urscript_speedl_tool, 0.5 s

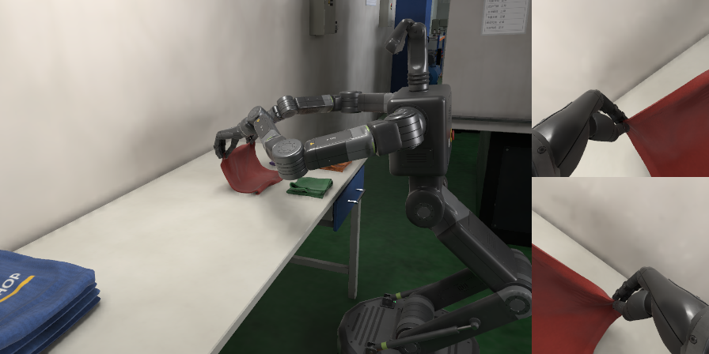R -81 470 1802, -31 94 13, -86 -34 39, 0, tips 15 39 124, 22 51 126, 5 51 125, -13 47 121, -27 49 110. L -173 466 1598, -31 94 14, 86 34 -38, 0, tips 18 -39 125, 22 -54 127, 7 -49 125, -13 -47 122, -28 -49 110. Base. Camera 1405, -1 33 94, 100 3 0

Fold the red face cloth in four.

speedl(in_tool([0.000, 0.058, 0.034, -0.07, 0.00, 0.00]), a=5) # right
rq_move(255) # right
set_thumb([0.000, 0.000, 0.000]) # right
set_index([0.000, 0.000, 0.000]) # right
set_middle([0.000, 0.000, 0.000]) # right
set_ring([0.000, 0.000, 0.000]) # right
set_little([0.000, 0.000, 0.000]) # right
speedl(in_tool([0.001, -0.058, 0.035, 0.06, 0.00, 0.00]), a=5) # left
rq_move(255) # left
set_thumb([0.000, 0.000, 0.000]) # left
set_index([0.000, 0.000, 0.000]) # left
set_middle([0.000, 0.000, 0.000]) # left
set_ring([0.000, 0.000, 0.000]) # left
set_little([0.000, 0.000, 0.000]) # left
set_base([0.000, 0.000, 0.000])
